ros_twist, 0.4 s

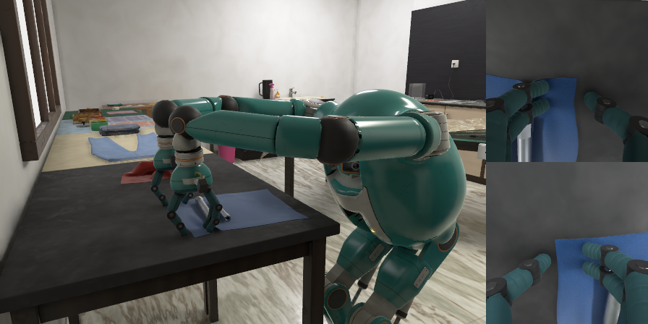R 638 -89 858, -3 -1 -100, -100 0 3, 35, tips 0 -27 146, 12 25 146, -12 25 147. L 637 118 857, -4 -1 -100, 100 1 -4, 39, tips 0 28 145, 12 -28 147, -12 -27 147. Base. Camera 829 861 1188, -38 -90 -24, -92 39 -2

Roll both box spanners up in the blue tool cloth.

right_twist: {linear: {x: -0.013, y: 0.001, z: -0.001}, angular: {x: 0.00, y: 0.00, z: 0.00}}
right_gripper: {position: 0.000}
right_thumb: {thumb_x: 0.000, thumb_y: 0.061, thumb_z: -0.025}
right_index: {index_x: 0.000, index_y: -0.051, index_z: -0.018}
right_middle: {middle_x: 0.000, middle_y: -0.053, middle_z: -0.017}
left_twist: {linear: {x: -0.011, y: 0.000, z: 0.000}, angular: {x: 0.00, y: 0.00, z: 0.00}}
left_gripper: {position: 0.025}
left_thumb: {thumb_x: 0.000, thumb_y: -0.011, thumb_z: 0.000}
left_index: {index_x: 0.000, index_y: 0.013, index_z: 0.001}
left_middle: {middle_x: 0.000, middle_y: 0.013, middle_z: 0.000}
cmd_vel: {linear: {x: 0.000, y: 0.000}, angular: {z: 0.000}}
